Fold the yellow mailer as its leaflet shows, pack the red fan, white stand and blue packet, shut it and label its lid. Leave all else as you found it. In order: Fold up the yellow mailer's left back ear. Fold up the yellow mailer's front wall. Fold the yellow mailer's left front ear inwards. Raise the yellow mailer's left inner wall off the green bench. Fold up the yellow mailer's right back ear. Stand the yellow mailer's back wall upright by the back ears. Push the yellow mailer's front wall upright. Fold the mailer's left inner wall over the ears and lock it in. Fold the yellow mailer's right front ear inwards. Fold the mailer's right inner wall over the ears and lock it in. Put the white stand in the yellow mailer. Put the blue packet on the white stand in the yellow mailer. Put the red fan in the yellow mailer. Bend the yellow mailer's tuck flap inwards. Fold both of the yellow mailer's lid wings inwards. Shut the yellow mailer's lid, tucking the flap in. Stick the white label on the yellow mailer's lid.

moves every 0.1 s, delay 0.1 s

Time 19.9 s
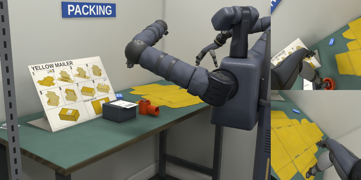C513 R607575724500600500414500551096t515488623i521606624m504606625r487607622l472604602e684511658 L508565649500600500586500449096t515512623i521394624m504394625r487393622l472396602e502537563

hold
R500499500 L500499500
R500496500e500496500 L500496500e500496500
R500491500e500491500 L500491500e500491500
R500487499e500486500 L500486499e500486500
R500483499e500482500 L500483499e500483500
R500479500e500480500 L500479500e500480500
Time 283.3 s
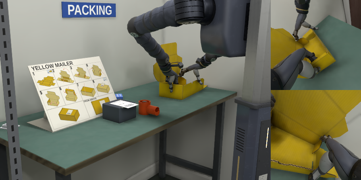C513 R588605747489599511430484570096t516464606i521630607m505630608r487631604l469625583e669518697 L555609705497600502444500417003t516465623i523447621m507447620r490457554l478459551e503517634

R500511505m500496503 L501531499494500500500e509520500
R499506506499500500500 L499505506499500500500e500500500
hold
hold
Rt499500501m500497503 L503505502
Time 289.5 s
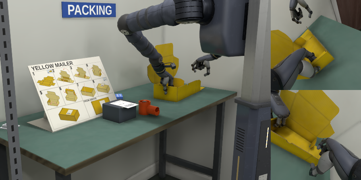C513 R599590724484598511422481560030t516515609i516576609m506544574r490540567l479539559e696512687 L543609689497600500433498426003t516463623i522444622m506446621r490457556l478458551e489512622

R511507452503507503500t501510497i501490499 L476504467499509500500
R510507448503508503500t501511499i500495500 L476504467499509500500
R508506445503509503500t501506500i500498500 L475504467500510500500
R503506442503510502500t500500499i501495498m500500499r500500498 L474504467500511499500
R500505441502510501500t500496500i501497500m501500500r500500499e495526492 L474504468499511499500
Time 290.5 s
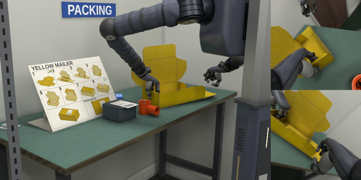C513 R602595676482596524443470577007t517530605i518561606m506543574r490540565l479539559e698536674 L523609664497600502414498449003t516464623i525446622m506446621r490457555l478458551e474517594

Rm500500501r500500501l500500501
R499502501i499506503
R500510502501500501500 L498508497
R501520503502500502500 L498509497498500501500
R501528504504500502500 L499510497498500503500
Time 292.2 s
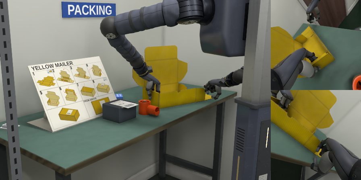C513 R603612679477592532445461574010t517529606i518565608m506543575r490540566l479539560e697542671 L523609664493600501414494450003t516464623i524446622m507446621r490457555l478458551e474515596

hold
R496502508 L498514496
R492502516 L498517496
R490502520499499500500 L498519496
R488502521 L498521496
R484501520498500498500 L498521496498500500500
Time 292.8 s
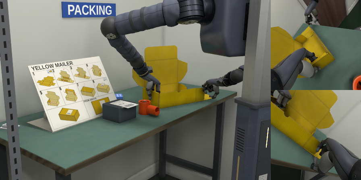C513 R600612685477592531445461574010t517529606i518565608m506543575r490540566l479539560e695542673 L523609664492600501414494450003t517464623i524446622m507446621r490457555l478458551e475516596

R480499518495500496500e484498513
R476496510491500494500e479497517
R475494500488500491500
R476494492488500490500
R477495489489499492500
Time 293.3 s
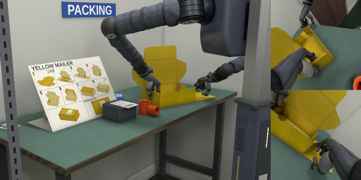C513 R590610688487597518442478578010t517529606i518565608m506543575r490540566l479539560e683541680 L523610664492600501414494450003t517464623i524446622m507446621r490457554l478458551e475516597

R478497488491496493500
R480498489493493494500
R484499492496488497500i500500499e489493509
R488500495498484499500e497489509
R488501495499482500500e500489507
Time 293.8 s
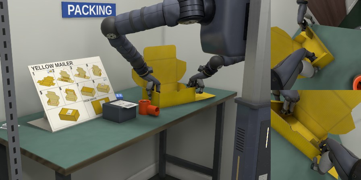C513 R583608683495600505431493572010t517529606i517566608m506543573r490540566l479539560e677539685 L523610664491600501414493450003t517464623i523446622m507446621r490457554l478458551e475516596

R489502494499481500500m500501501e500489507
R493502496500481500500i500499500
R494502497500482500500
R495502498500482500500
R495502498499482500500
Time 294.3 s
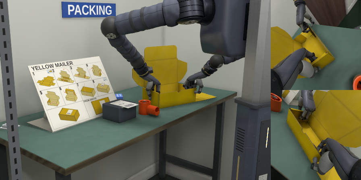C513 R579608679493600503411492544011t517529606i517565608m506544574r490540566l479539560e676533689 L523610664491600501414493450003t517464624i523446622m507446621r490457554l478458551e475515597

R494502498499482500500
R494502497500482500500
R494502497500482500500
R495502497499483500500
R495502496499485500500
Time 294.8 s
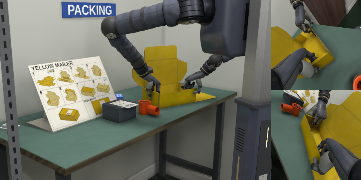C513 R577608677492600500401492509011t517529606i517566608m506544575r490540566l479539560e672523694 L523610664491600501414493450003t517465624i523446622m507446621r490457554l478458551e475515597

R495502496499487500500i500498500
R496502497499492499500
hold
Rt497502500 L498520496
Rt496502500i501497499
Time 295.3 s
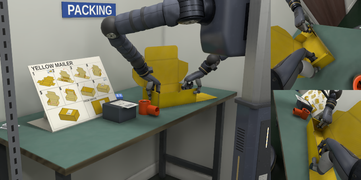C513 R576608677492600499400492498013t520527607i517566609m506544575r490540566l479539560e668518697 L523610664491600501414493450003t516465624i523447622m507447621r490457554l478458551e475515597

R497502499
R501501503t495503499
R507500508500500500500i501497498
R514500514t495503499
R518500519t495502499i501494497
R515500521t497500499i501496498
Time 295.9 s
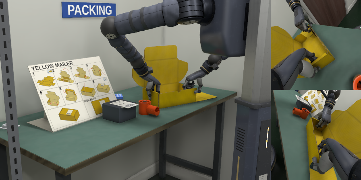C513 R581607681492600499400492498010t518530607i517566608m506544574r490540566l479539560e672515697 L523610664491600502414493450003t517464624i523446622m507446621r490457554l478458551e475516597

R509500521t499503498i501495498m500500498r500500498l500500499
R504500518t502498500i500500501m500499500r499500500l501500500
R503500515m500500501r500500501l501500500
R503500512m500500501r500500501
R503498510i500501500
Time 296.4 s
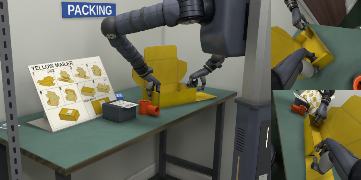C513 R586607689492600499400492498010t518529606i518564608m506543574r490540566l479539560e672508698 L523610664491600502414493450003t517465624i523446622m507446621r490457554l478458551e475516597

R502489507
R501479505
R500475503
R500477502
R500487502
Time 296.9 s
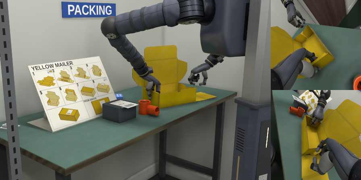C513 R587597690492600499400492498010t518529606i518565608m506543574r490540566l479539560e673497699 L523610664491600502414493450003t517465624i523446622m507446621r490457554l478458551e475516597

R498497503
hold
hold
hold
R498501502
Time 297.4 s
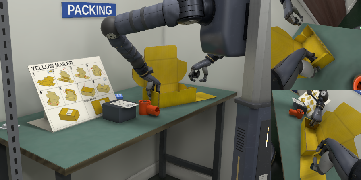C513 R587595690492600499400492498010t518529606i518565608m506543574r490540566l479539560e673495699 L523610664491600502414493450003t517465624i523446622m507446621r490457554l478458551e475516597

R501503507t499496500i499504500
R508506517499498500500
R510506522499497500500
R507505519500497500500e494491501
R506505514e504502499
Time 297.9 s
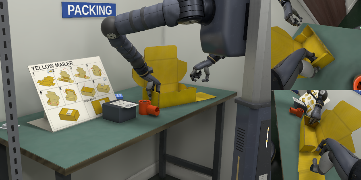C513 R591596697491600498401491494016t517525606i517569608m506543574r490540566l479539560e670490699 L523610664491600502414493450003t517465624i523446622m507446621r490457554l478458551e475516597

R507506512499498499500e505504499
R506505513499498500500e504502499
R505505513500498500500e503502500 Le503508501
R505505512e502501500
R508506518500498500500e504502499
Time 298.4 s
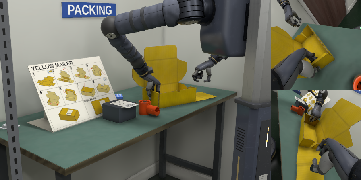C513 R596598703491600498401491491016t517525606i517569608m506543574r490540566l479539560e672491699 L523610664491600502414493450003t517465624i523446622m507446621r490457554l478458551e475515597

R515509529499495500500e509511498
R521512537499494500500e512518498
R524515540500494500500e512523497 Le503511499
R521522535500494500500e509533496
R514532524e503540496
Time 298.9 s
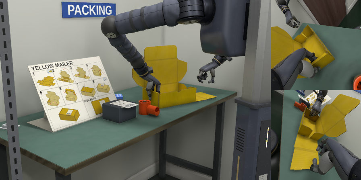C513 R607605720491600497402490481016t517525606i517569608m506543574r490540566l479539560e677502697 L523610664491600502414493450003t517465624i523446622m507446621r490457554l478458551e475515597

R507538513500498500500e498540495
R501534506500499500500e494532496
R498527502
R497520501
R496514501
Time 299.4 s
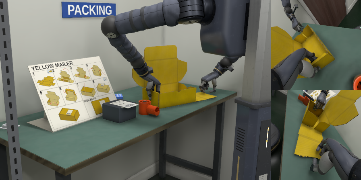C513 R609620722491600496403490479016t517525606i517569608m506543574r490540566l479539560e674518696 L523610664491600502414493450003t517464624i523446622m507446621r490457554l478458551e475515597

R497511501
R497508501
R495505501
R493504499
R490504496i500501501
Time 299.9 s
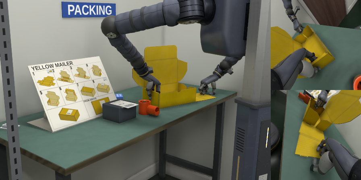C513 R608622722491600497403490479016t517525605i517568607m506543574r490540566l479539560e673520695 L523610664491600502414493450003t517465624i523446622m507446621r490457554l478458551e475515597

R489504495t501499501i500502501
Rt501500501
Rt502501501
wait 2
R494502499t503503500
R496497499i500499500
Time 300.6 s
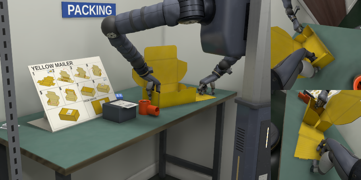C513 R607622721491600497403491479019t516523607i517570608m506543574r490540566l479539560e673519696 L523610664491600502414493450003t517465624i523446622m507446621r490457554l478458551e475515597

R495492499t503504499
R494487499
R492484498499500502500t503506498
R489482496498500503500
R486481494498500503500t503507498
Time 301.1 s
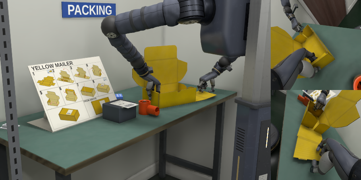C513 R606616721489599497403489479020t516521608i517569608m506543574r490540566l479539560e676514696 L523610665491600502414493450003t517465624i523446622m507447621r490457554l478458551e475515597

R484482493498500503500t503508497
R482484491498500503500
R483487492498501504500t503509497
R495494500499500504500
R510503509499500504500t502507499
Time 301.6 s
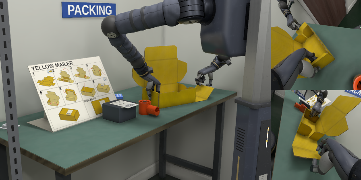C513 R601606717483598495404482480015t518526605i517569608m506543574r490540566l479539560e679510696 L523610664491600502414493450003t517465624i523446622m507447621r490457554l478458551e475515597

R519516514498501506500t500500501
R519526514498501507500t498495502
R511533509498500506500
R501532504
R492522498500500501500
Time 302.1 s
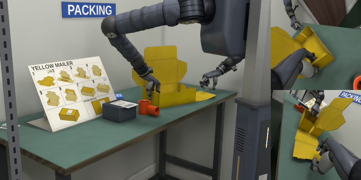C513 R608617722473596492406472480015t518526606i517569608m506543574r490540566l479539560e678524692 L523610664491600502414493450003t517465624i523446622m507447621r490457554l478458551e475515597

R487510495
R487503495
R489499496
R491493498500500499500t500499500
R493486499500500498500
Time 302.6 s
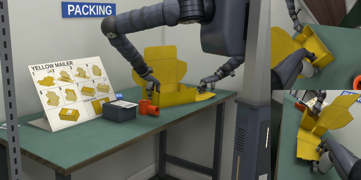C513 R603619719473596493406472480016t517525606i517569608m506543574r490540566l479539560e678524692 L523610664491600502414493450003t517465624i523446622m507447621r490457554l478458551e475515597

R492479499
R490475497
R488476496499499499500t500501500
R488480497
R492489498499499500500
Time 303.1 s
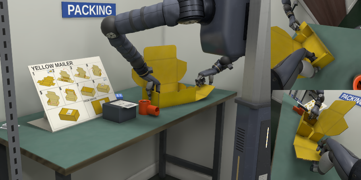C513 R599606716475596493406474480017t517524607i517569608m506543574r490540566l479539560e680515694 L523610664491600502414493450003t517465624i523446622m507447621r490457554l478458551e475515597

hold
R498502502
Rt500501500
hold
hold
R497503503
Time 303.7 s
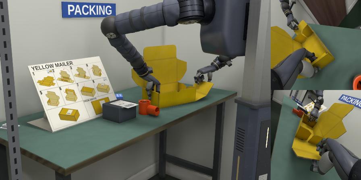C513 R598605716474596492406473479017t517524607i517569608m506543574r490540566l479539560e681514694 L523610664491600502414493450003t517465624i523446622m507447621r490457554l478458551e475515597

hold
R497503503
Rt500502499
hold
hold
R496496502500499501500t500501500i501495500
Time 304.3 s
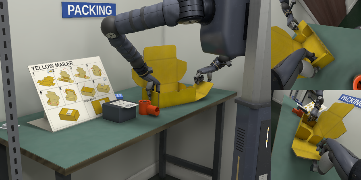C513 R598605716474596492406473479016t517525606i517569608m506543574r490540566l479539560e680515694 L523610664491600502414493450003t517465624i523446622m507447621r490457554l478458551e475515597

R494491501t500500501i500495500e500492502
R494490500t500500501i500495500
R495493499499499500500t500500499i500495500
R497496500i501495500
R497498501t500500499i501495500
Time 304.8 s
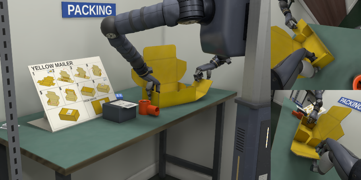C513 R596600715473596492407471478013t517524606i518560608m506543574r490540566l479539560e681511695 L523610664492600502414494449003t517465624i523446622m507446621r490457554l478458551e475515597

R498499501500500499500i501495500
R498500501500500498500i500495500
R499502502500500496500i500495500
R499503501501500495500i500495499
R500505500501501495500t501506498i501495496m500500499r500500499l500500499
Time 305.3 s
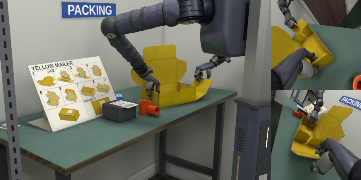C513 R596600714477597493406476477009t517524606i519553608m506543574r490540566l479539560e680509696 L523610664492600502414494449003t517465624i523446622m507447621r490457554l478458551e475515597

R500507499501502496500t502515495i503489492m500500497r500500497l500500498
R500512499500502496500t503522491i504484487m500500497l500500497
R499515500500501497500t503521489i503486489m500500497r500500497
R497517500500501496500t504522487i504485490m500500497r500500497l501501497
R495516499500501495500t505524484i504483490m500500497r500500497
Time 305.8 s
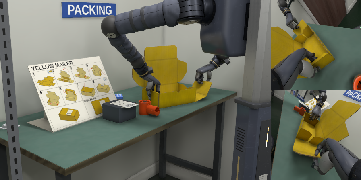C513 R598606714483598495404483480000t515533607i520547603m507543570r490540562l479539556e677509696 L523610665491600502414493450003t517465624i523446622m507447621r490457554l478458551e475515597

R488510496501500491500m500500497r500500497l501501498
R484504493502500488500i504482487m500500497r500500497l500500498
R486497495502500489500t506524481m500500497l500500498
R491491499502500491500i504482485m500500497r500501497l500500498
R493485500501499493500e487475503
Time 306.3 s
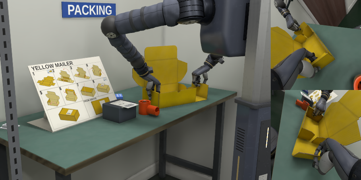C513 R593604711501600499402501479000t515534609i520547605m507544565r490541557l479540552e665499701 L523610665491600502414493450003t517465624i523446622m507447622r490457554l478458551e475515598

R491481499501498494500e488478502
R486479496501496494500m500501499r500501499l500501499e484474501
R481478492501495493500e477475501
R476479489501495492500e472473499
R471482487502495491500i505481483m500501499r499501499l500501500e463475498
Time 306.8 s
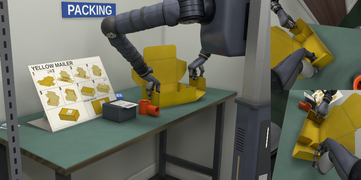C513 R586592706513599503405513471000t515534609i520547606m507545563r490542556l478541551e655486701 L523610665491600502414493450003t517465624i523446622m507447621r490457554l478458551e475515597

R467487484502495490500e456480496
R465492483503495489500e451484493
R464498482503495490500e453493492
R465502483502495491500e457499491
R468506485502497492500e461505491
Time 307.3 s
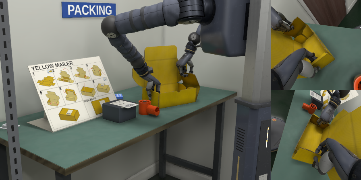C513 R571589697529595510412530464000t515534609i520548607m507545563r490543556l478542551e631479697 L523610665491600502414493450003t517465624i523446622m507447622r490457554l478458551e475515598

R472509487502500494500e469508492
R482508493501501497500
R495505501499500500500
R514497513496501507500i506479480e537507513
R528492521494502512500e568513520
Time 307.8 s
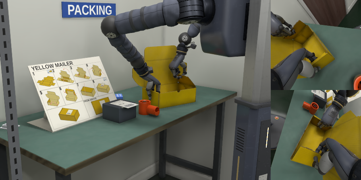C513 R567589694532594512413534465000t515534609i520548607m507545562r490543556l478542551e628480697 L523610665491600502414493450003t517464624i523446622m507447622r490457554l478458551e475515598

R524496518495501509500
R509501509
R498502502499500501500
hold
hold
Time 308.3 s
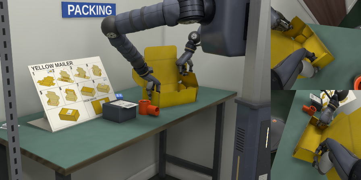C513 R573587698523597508410525464000t515534609i520548607m507545562r490543556l478542551e642483700 L523610665491600502414493450003t517464623i523446622m507446622r490457554l478458551e475515598

hold
R518504514497503506500t506520486i504483486e540517504
R535504525495506512500t502508495i501493495e572532504
R537505526494505515500t500499500i500501500e572535498
R526503519494504515500t500498500i500502501
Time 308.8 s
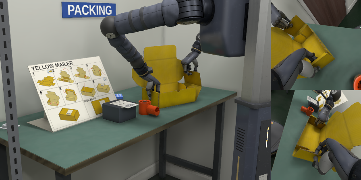C513 R586588706506600500405506468000t515533609i520549607m507545562r490543556l478542551e664493701 L523610665491600502414493450003t517465624i523446622m507446621r490457554l478458551e475515597

R512493511495502514500t500497499i499503501
R502482506496501514500t500496500i499503501
R499478503495501514500t501492499i498513500m500499505r500499502l500500502
R500479503495500513500t501488499i498519500m500500505r500498506l501498505
R499487504497500508500t501492500m500499504r500499504l500499503
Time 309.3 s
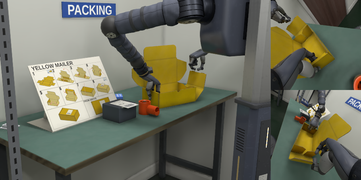C513 R587579707482598493406481470015t516524608i518562608m507545566r490541559l478541553e683502695 L523610665491600502414493450003t517464623i523446622m507446621r490457554l478458551e475515597

R498497503498500503500t501499499i499508500m500500506r500500502l501498505
Rt501503499r500500502
R497502502m499499505
Rr500500502l500500501
Rt500499504i500504506m500499506r500500502
